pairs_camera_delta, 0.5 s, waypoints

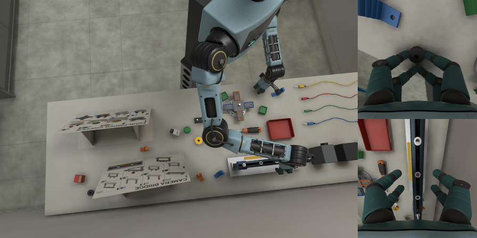R 455 187 1074, 12 24 96, 11 96 -26, 60, tips 19 -38 131, 19 38 131, -19 38 131, -19 -37 131. L 474 -181 1385, -1 24 97, -78 60 -15, 25, tips 18 19 130, 19 -22 131, -19 -5 130, -19 5 130. Base. Camera 1315, 1 -24 -97

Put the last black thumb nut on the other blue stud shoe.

R: position x=-67 y=-69 z=-23 grip=+1 thumb thumb_x=+0 thumb_y=-1 thumb_z=+0 index index_x=+0 index_y=+1 index_z=+0 middle middle_x=+0 middle_y=+0 middle_z=+0 ring ring_x=+0 ring_y=+0 ring_z=+0 | L: position x=+16 y=-24 z=-44 rotation rx=-0.1 ry=+0.7 rz=+3.0 grip=-15 thumb thumb_x=+0 thumb_y=-14 thumb_z=-5 index index_x=+0 index_y=+23 index_z=-9 middle middle_x=+0 middle_y=+19 middle_z=-11 ring ring_x=+0 ring_y=-19 ring_z=-11 | base forward=+0 left=+0 turn_left=+0.0
